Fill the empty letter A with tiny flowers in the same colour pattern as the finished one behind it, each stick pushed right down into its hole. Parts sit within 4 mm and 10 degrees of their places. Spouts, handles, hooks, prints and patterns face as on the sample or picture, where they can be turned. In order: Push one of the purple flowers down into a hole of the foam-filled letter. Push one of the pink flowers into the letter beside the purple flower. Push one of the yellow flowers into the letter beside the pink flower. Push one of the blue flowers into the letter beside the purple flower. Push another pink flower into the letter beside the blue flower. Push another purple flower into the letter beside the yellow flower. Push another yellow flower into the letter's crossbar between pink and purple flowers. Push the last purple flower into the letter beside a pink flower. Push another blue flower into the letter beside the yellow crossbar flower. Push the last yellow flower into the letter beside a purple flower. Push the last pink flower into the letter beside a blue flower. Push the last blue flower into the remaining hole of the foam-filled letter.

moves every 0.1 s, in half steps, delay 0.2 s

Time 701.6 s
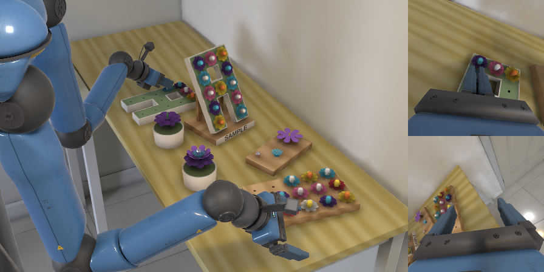C533 R544699458570565530504538408094e431695441 L466718662559561553567500425008e406695556

hold
L499500502500500500517
hold
hold
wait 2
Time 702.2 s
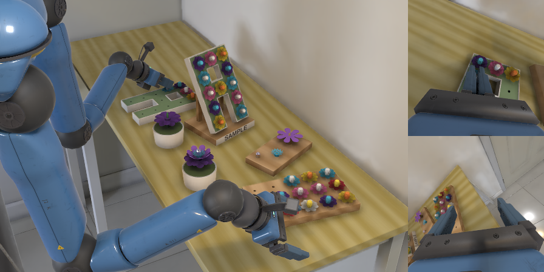C533 R544699458570565530504538408094e431695441 L466718662560560553567500425009e406695556

hold
hold
L500492500499500502500
L500480500
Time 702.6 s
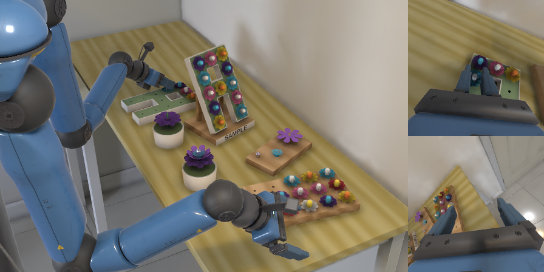C533 R544699458570565530504538408094e431695441 L466718662559561553567500425025e406695556

L500460493499502502500
L499442483499508502500
L496430465499518502500
L494426442499528502500
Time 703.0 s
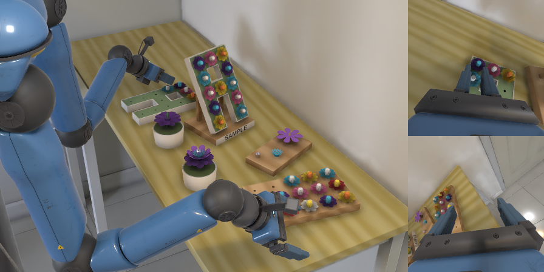C533 R544699459570565530504538408094e431695441 L466710660560562551565500424025e407695557

L496436427497534501500
L496448422497538501500
L500456420497538501500
L504462418498538503500
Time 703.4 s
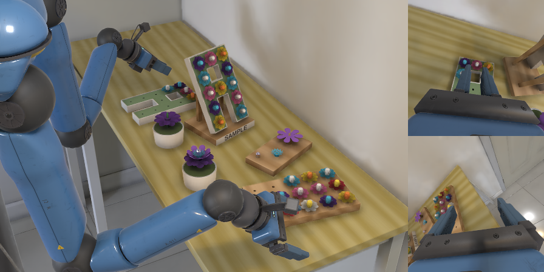C533 R544699458570565530504538408094e431695441 L465696645570563534544500410025e406695557

L508468415498538503500
L512470413497538501500
L516472409497540501500
L523474406499540502500
